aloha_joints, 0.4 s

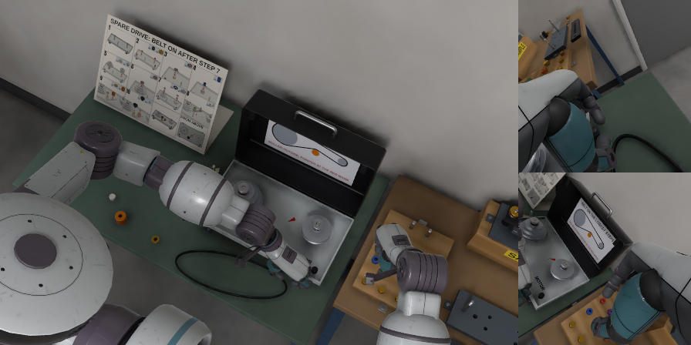R joints 7 64 15 118 78 -78 -8, 522 -457 1125, 0 0 -100, 87 49 0, 20, tips 21 30 153, 22 86 154, 9 55 93. L joints 70 13 -96 97 59 -45 3, 466 -262 851, 0 -1 -100, -9 100 -1, 7, tips 25 -38 133, 26 -78 135, 8 -54 93. Torso joints 565. Base. Camera -144 -411 2537, 45 20 -87, 48 -88 5
[1.215, 0.235, -1.672, 1.692, 1.036, -0.778, 0.058, 0.06, 0.025, -0.038, 0.133, 0.026, -0.078, 0.135, 0.008, -0.054, 0.093, 0.127, 1.116, 0.267, 2.065, 1.357, -1.359, -0.143, 0.17, 0.021, 0.030, 0.153, 0.022, 0.086, 0.154, 0.009, 0.055, 0.093, 0.565, 0.000, 0.000, 0.000]

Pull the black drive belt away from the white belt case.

[1.158, 0.214, -1.698, 1.632, 1.005, -0.731, 0.019, 0.06, 0.024, -0.038, 0.133, 0.026, -0.078, 0.135, 0.008, -0.054, 0.092, 0.127, 1.116, 0.269, 2.065, 1.357, -1.358, -0.143, 0.17, 0.021, 0.029, 0.153, 0.023, 0.087, 0.154, 0.009, 0.054, 0.093, 0.565, 0.000, 0.000, 0.000]
